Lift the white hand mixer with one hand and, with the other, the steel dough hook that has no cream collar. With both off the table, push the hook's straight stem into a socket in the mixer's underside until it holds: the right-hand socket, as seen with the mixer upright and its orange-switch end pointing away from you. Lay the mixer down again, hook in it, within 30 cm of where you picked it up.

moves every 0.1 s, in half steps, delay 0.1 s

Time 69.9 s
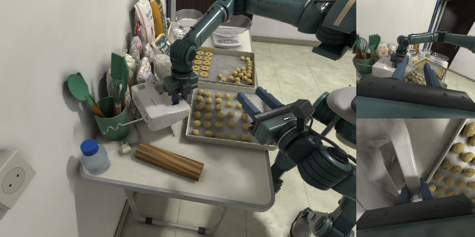C546 R499634395495600500589504545023e550557450 L541577351463500593593500537044e631596277

R481522493500508515500
R486514496502504514500
R493508498
R496502499500500508500
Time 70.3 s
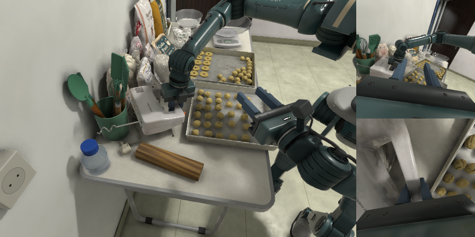C546 R496639393489599502592509539023e548559447 L541577351463500593593500537044e631596277

R498498501500500506500
hold
hold
R499494498502500506500
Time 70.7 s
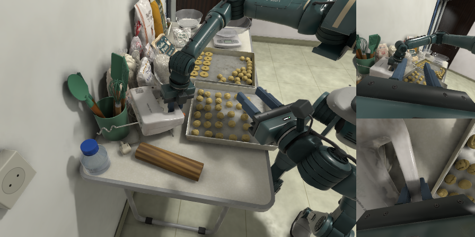C546 R496640393488599502591510539023e548560446 L541577351463500593593500537044e631596277

hold
hold
R498496501
R498502501500502506500
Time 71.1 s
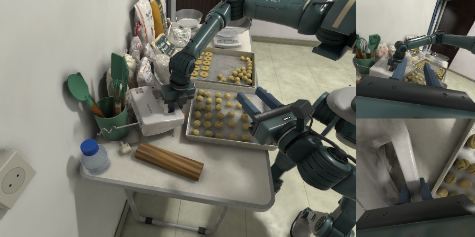C546 R496640393488599504591510539023e547560446 L541577351463500593593500537044e631596277

R500508500
R500512500
R500514500
R499514498
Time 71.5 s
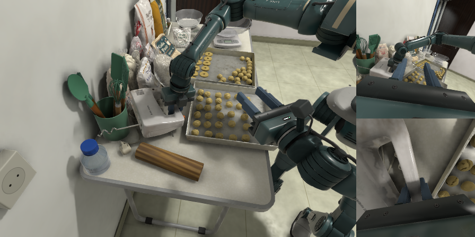C546 R496643393487599504592510539023e547561446 L541577351463500593593500537044e631596277

R499514498
R500512500
R500508500
R500502500
